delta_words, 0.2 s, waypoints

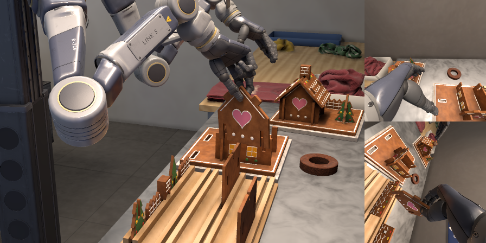R 127 293 1015, 41 86 -31, 56 3 83, 2, tips 16 40 123, 20 58 124, 4 56 122, -10 40 66, -22 39 60. L 219 303 1450, 5 86 -50, -100 0 -9, 96, tips 15 12 123, 21 -106 124, 4 -106 125, -13 -107 122, -28 -104 102. Base. Camera 559, 0 33 94, 100 0 0

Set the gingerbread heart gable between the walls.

R right 8 down 1 away 17 ccw 9 close 2t501515494i500492497m501494497r500500500l501500500 L right 0 B500500500
